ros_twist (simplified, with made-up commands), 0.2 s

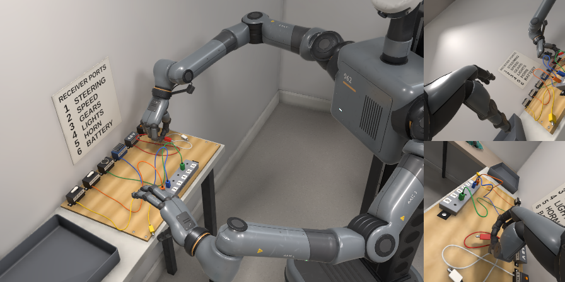R 620 -336 47, -4 3 -100, 82 57 -2, 0, tips 18 36 108, 24 49 109, 6 44 66, -13 42 59. L 741 67 150, 54 -68 -50, -3 58 -82, 96, tips 17 13 122, 29 -106 123, 6 -107 125, -18 -107 121. Camera 842 789 929, -26 -74 -62, -93 37 -5

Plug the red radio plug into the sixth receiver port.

right_twist: {linear: {x: 0.001, y: 0.016, z: 0.109}, angular: {x: -0.32, y: -0.57, z: -0.04}}
right_gripper: {position: 0.000}
right_thumb: {thumb_x: 0.000, thumb_y: 0.000, thumb_z: 0.000}
right_index: {index_x: 0.000, index_y: 0.000, index_z: 0.000}
right_middle: {middle_x: 0.000, middle_y: 0.000, middle_z: 0.000}
right_ring: {ring_x: 0.000, ring_y: 0.000, ring_z: 0.000}
left_twist: {linear: {x: 0.000, y: 0.000, z: 0.000}, angular: {x: 0.00, y: 0.00, z: 0.00}}
left_gripper: {position: 0.096}
left_thumb: {thumb_x: 0.000, thumb_y: 0.000, thumb_z: 0.000}
left_index: {index_x: 0.000, index_y: 0.000, index_z: 0.000}
left_middle: {middle_x: 0.000, middle_y: 0.000, middle_z: 0.000}
left_ring: {ring_x: 0.000, ring_y: 0.000, ring_z: 0.000}
